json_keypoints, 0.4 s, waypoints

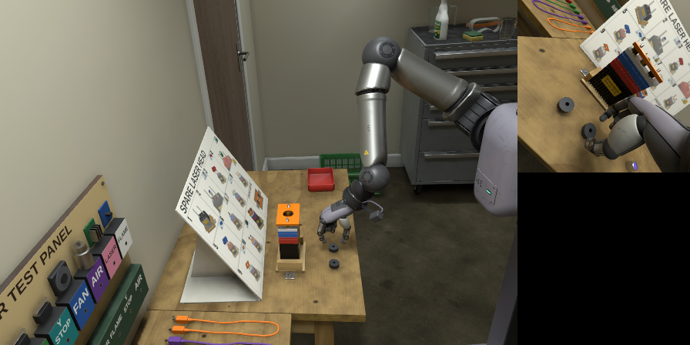R 442 -79 36, 0 0 -100, 99 -14 0, 21, tips 13 15 104, 13 63 105, 5 36 60, -9 35 52. Base. Camera 586 770 734, 3 -87 -49, -100 2 -10
{"arm": {"points": [441.9, -78.5, 155.6, 421.3, -75.7, 35.7, 462.3, -81.6, 35.6], "thumb": [12.7, 15.4, 104.3], "index": [12.9, 62.5, 104.8], "middle": [5.4, 36.5, 60.0], "ring": [-8.6, 34.9, 52.1]}, "base": [0.0, 0.0, 0.000]}

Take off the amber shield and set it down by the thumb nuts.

{"arm": {"points": [441.8, -78.5, 158.5, 419.7, -75.5, 38.5, 463.8, -81.8, 38.5], "thumb": [12.5, 12.1, 104.8], "index": [12.9, 67.6, 106.3], "middle": [4.9, 36.7, 67.3], "ring": [-8.6, 33.7, 57.2]}, "base": [0.1, -0.1, 0.000]}
